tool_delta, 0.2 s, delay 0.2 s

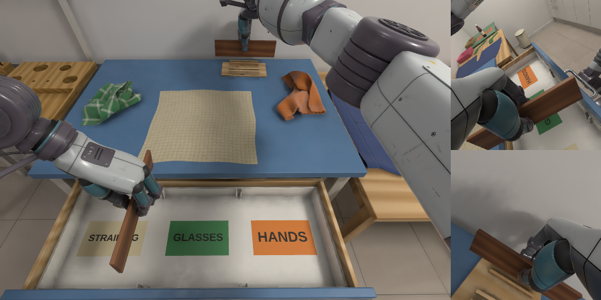R 75 398 864, 1 100 0, 2 0 100, 2, tips 21 46 153, 33 69 155, 8 69 154. L -182 409 200, 0 100 -1, -100 0 0, 2, tips 22 -48 153, 33 -71 154, 10 -71 154. Base. Head 0 50. Camera 599, 0 77 64, 100 0 0

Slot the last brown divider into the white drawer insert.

R495447456499501486498t503524490i498488494m500489494 L500500500500500500498t504477491i498512495m499512494 B500500500 E500500
